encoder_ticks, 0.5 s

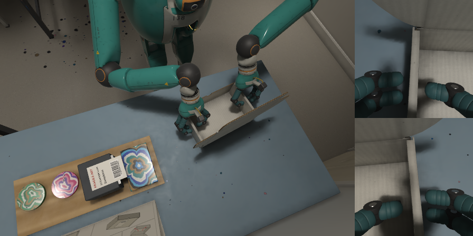R joints 46 32 -29 107 28 -100 137, 528 -175 54, 44 -4 -90, -4 -100 3, 24, tips 0 -21 129, 12 20 131, -12 20 131. L joints 94 40 -93 102 -125 69 3, 532 63 60, 50 3 -87, 1 -100 -3, 23, tips 0 21 130, 12 -20 130, -12 -20 131. Torso joints 480. Base. Camera 671 -354 742, -28 20 -94, 47 88 4
2566,2416,1717,3260,2372,908,3607,24,0,-21,129,12,20,131,-12,20,131,3115,2506,988,3205,629,2837,2081,23,0,21,130,12,-20,130,-12,-20,131,480,0,0,2048

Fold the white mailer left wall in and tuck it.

2736,2415,1677,3107,2595,782,3625,24,0,-20,129,12,21,130,-12,20,131,3163,2457,1053,3024,958,2901,1838,24,0,21,130,12,-20,130,-12,-20,131,479,0,0,2048
